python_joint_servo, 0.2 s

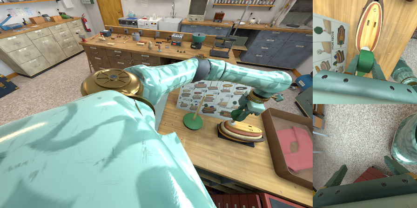R joints -39 0 8 105 19 -101 36, 16 -340 734, -37 -26 -89, 9 94 -31, 110. L joints 83 26 -87 60 114 -102 26, 580 218 1036, 0 1 -100, -64 -77 0, 36. Torso joints 447. Base. Head 69 48. Camera 62 73 1482, 24 62 -75, 93 -36 0
right.servo_j([-0.678, -0.003, 0.145, 1.826, 0.327, -1.760, 0.635])
right.gripper.move(0.110)
left.servo_j([1.446, 0.455, -1.523, 1.045, 1.997, -1.774, 0.449])
left.gripper.move(0.036)
torso.move(0.447)
base.move(0.000, 0.000, 0.000)
head.move(1.207, 0.845)

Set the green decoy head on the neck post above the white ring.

left.servo_j([1.436, 0.455, -1.521, 1.040, 1.986, -1.764, 0.439])
left.gripper.move(0.025)
